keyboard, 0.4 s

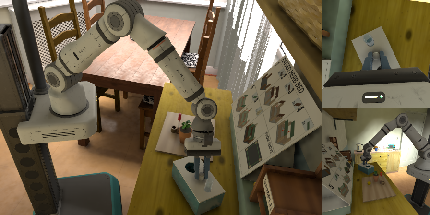R 172 662 548, 4 89 -46, -100 0 -8, 19. Camera 761, 3 58 81, 100 -6 0

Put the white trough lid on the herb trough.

> z15
